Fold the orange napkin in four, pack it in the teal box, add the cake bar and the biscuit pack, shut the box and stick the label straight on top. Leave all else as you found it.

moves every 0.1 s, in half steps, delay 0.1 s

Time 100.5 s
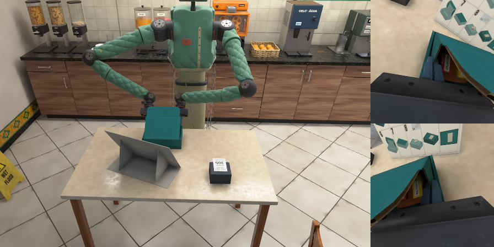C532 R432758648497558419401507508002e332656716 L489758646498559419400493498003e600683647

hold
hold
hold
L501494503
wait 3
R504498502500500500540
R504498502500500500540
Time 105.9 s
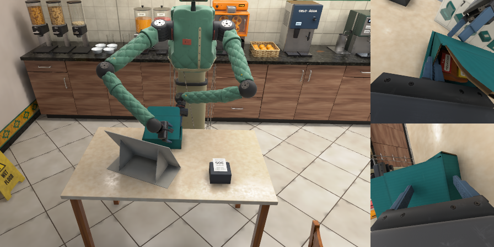C532 R476758622544568559497566425100e369660666 L489757646498559419400493498003e600683647

R506502511
R505500509500500500500
hold
hold
L501496498498500499528
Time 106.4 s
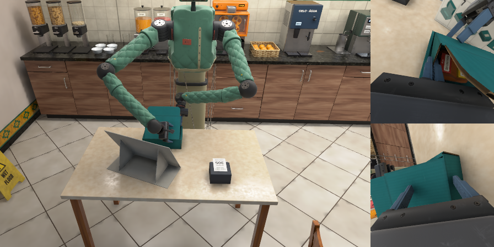C532 R477758623544566561498568427100e370662666 L489757647498559419400493498003e600683648

hold
hold
hold
hold
hold
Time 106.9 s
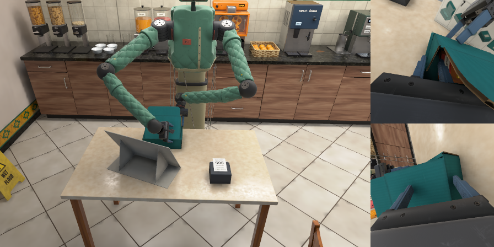C532 R477758623544566561498568427100e370662666 L489757646498559419400493498031e600683647

L502492510
L503480523e500494496
L507470538500502500500e500492496
L511462549e503492497
L532462547e523492502
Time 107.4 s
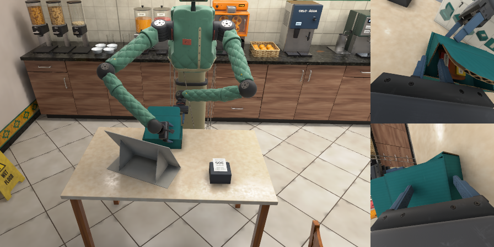C532 R477758623544566561498568427100e370662666 L490753652497559419400493499031e600682647

L561470534e555482505
L576480516498506499500e573468504
L567484506496516498500e571450497
L551488499495530496500e570436494
L533488495490548493500e592444510
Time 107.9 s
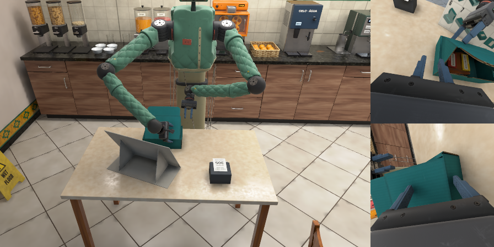C532 R477758623544567560498568427100e370662666 L505747657491558419400494507031e613676647

L527486493484560491500e621464539
L527484494482560492500e632476557
R501498503 L525482494477560492500e637482572
L522482495475560493500e628486581
L520484494469558495500e618488583
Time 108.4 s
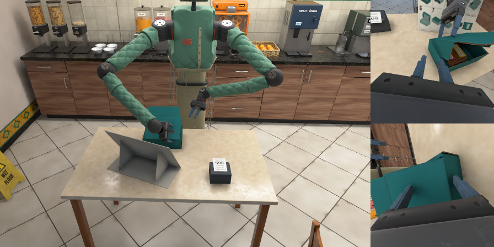C532 R477758623544567560498568427100e370662666 L512743655453547425418507557031e643667658

L513482495466556498500e597488576
L506482496463556499500e577490567
L502482496461554498500e554484546
L496482500461552500500e532482525
L487482501461552500500e517484510
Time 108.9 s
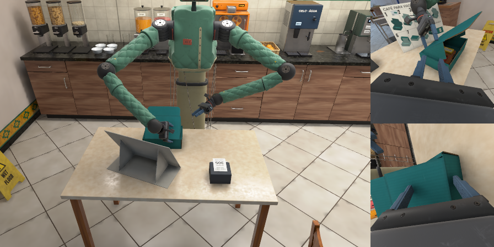C532 R477758623544567560498568427100e370662666 L514739653420527446455533583031e667664676

L479484504462550501500e503492499
L473484507464546502500e487490481
L465482509463544505500e466478454
L458480510459544508500e441462426
L455480513458544512500e422454410
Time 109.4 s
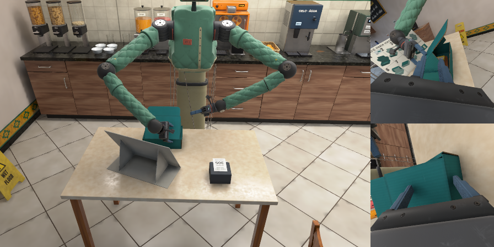C532 R477758623544567560498568427100e370662666 L508735654403511478490562578031e667660674

L459484513461540513500e421458417
L464486512469530510500e439484446
L458488510482518507500e459514473
L455492508492508503500e462526481
L452496505497502501500e461526480
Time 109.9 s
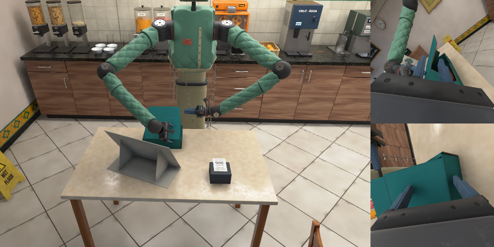C532 R477758623544567560498568427100e370662666 L496732656400500504502580560031e652655660

L455496504e461520480
L463498503e466516483
L479498502e477508488
L489498504e484504491
L498496504e490498493
